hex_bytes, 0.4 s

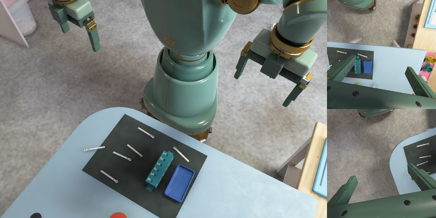R -225 500 553, 0 100 0, 80 0 -61, 110. L 221 469 361, -4 100 0, 79 3 -61, 110. Camera 771, 0 84 54, 100 0 0

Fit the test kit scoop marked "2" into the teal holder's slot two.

80180580380080080000081A9D898E9B66C6921000
